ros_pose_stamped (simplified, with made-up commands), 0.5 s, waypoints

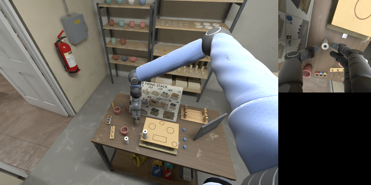R 717 -155 116, -1 -1 -100, -96 28 0, 36, tips 0 -30 176, 15 29 178, -15 28 178. Base. Camera 139 -27 911, 71 -18 -69, -25 -97 0
pose: {position: {x: 0.7169, y: -0.1552, z: 0.1160}, orientation: {x: 0.600, y: -0.800, z: 0.001, w: 0.005}}
gripper: {position: 0.0359}
thumb: {thumb_x: 0.0000, thumb_y: -0.0299, thumb_z: 0.1764}
index: {index_x: 0.0152, index_y: 0.0287, index_z: 0.1780}
middle: {middle_x: -0.0152, middle_y: 0.0282, middle_z: 0.1781}
base: {forward: 0.0000, left: 0.0000, turn_left: 0.000}

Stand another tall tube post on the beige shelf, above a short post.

pose: {position: {x: 0.7164, y: -0.1542, z: 0.0695}, orientation: {x: 0.603, y: -0.798, z: -0.002, w: 0.001}}
thumb: {thumb_x: 0.0000, thumb_y: -0.0300, thumb_z: 0.1763}
index: {index_x: 0.0152, index_y: 0.0288, index_z: 0.1780}
middle: {middle_x: -0.0152, middle_y: 0.0283, middle_z: 0.1780}
